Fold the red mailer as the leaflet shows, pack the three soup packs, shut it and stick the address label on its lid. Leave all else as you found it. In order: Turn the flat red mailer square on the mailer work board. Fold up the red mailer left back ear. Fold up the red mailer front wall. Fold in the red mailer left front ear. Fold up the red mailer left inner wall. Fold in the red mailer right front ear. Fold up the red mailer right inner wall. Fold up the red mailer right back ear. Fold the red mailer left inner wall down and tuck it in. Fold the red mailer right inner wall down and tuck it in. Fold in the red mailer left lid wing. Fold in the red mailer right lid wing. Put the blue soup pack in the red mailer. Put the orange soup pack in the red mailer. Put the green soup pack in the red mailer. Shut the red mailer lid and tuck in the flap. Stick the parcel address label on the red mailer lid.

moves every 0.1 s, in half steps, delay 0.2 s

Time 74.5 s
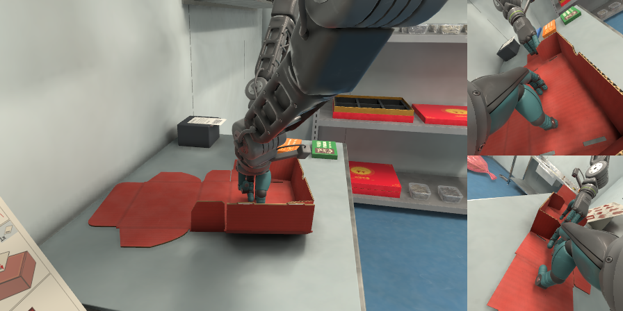C521 R522594471500599490497490401027t516517606i516576607m506544574r490540566e542474544 L514592421500600501508501400069t515497624i524410626m507416625r490460565e530488329

R532500458 Lt500484500i499509501m500497501
R536500466 L502530492t500487500i499508500m500495501r500500497
R518500488 Lt500490500i499507500m500494501
R484500518 Lt500492500i499506500m500494501r500499498
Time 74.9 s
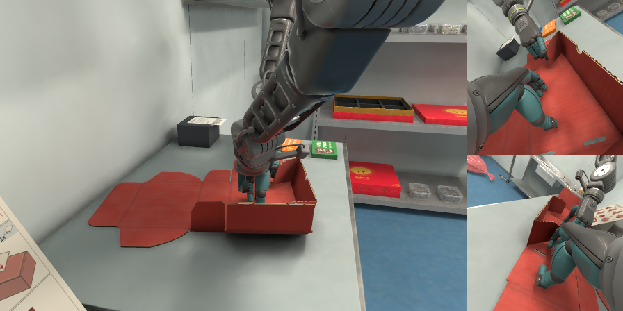C521 R525594460500599490497490401028t516517606i516577608m506544574r490540566e540477541 L513592421501600500508500400066t516496624i524409625m506422624r490460561e529488329

R462500548i500500499 Lt500493500
R464500562 L502530490t500493501i500505501r500499501
R483496570 Lt500494501m500493502r500500502
R499492578 Li499504501r500500503
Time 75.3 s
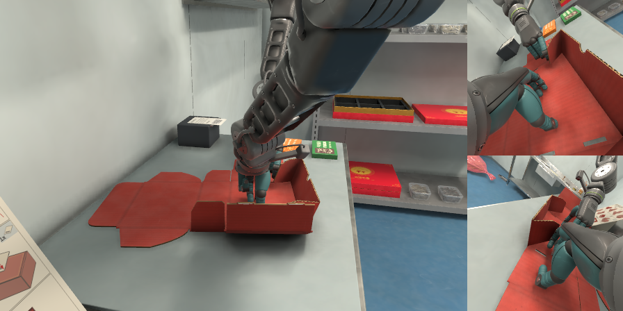C521 R524594462500599490497490401028t516517606i516577608m506544574r490540566e540476542 L513592421501600500508500400067t516497624i524410625m506420624r490459559e529488329

R501492586 Lt499494500m500494501r500501503
R491496594 Lt499495500
R483502586 Lr500501502
R485510568
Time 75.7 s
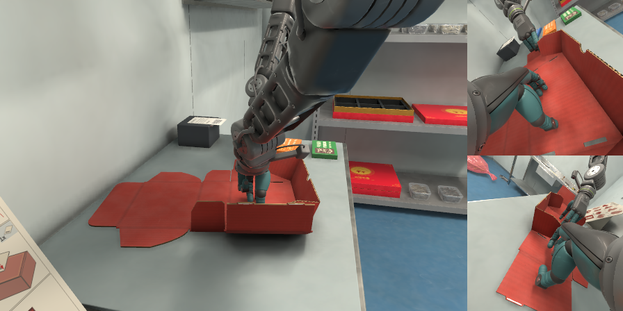C521 R522592478500599490497490401028t516517606i516577607m506544574r490540566e543470547 L513592421501600501508501400068t516497624i524410625m506419624r490459562e529488329

R490518540
R496524518 Lr500500501
R498520504
R500510502500500500500
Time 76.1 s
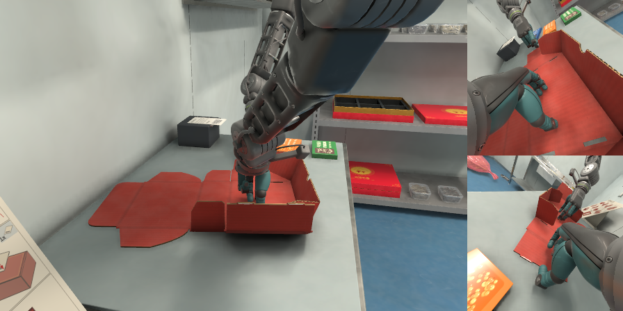C521 R519594493500599489497489401028t516517606i516577607m506544574r490540566e544468548 L513592421501600501508501400069t516497624i524410625m506418624r490460563e529488329

R500502502 Li500503500
hold
hold
R500502502 Lr500500501
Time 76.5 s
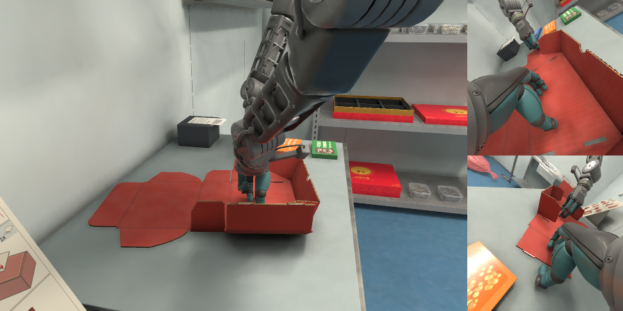C521 R519597493500599489497489401028t516517606i516577607m506544574r490540566e544470546 L513592421501600501508501400069t516497624i524410625m506417624r490460564e529488329

R500504500
R500506500
R500500502
hold
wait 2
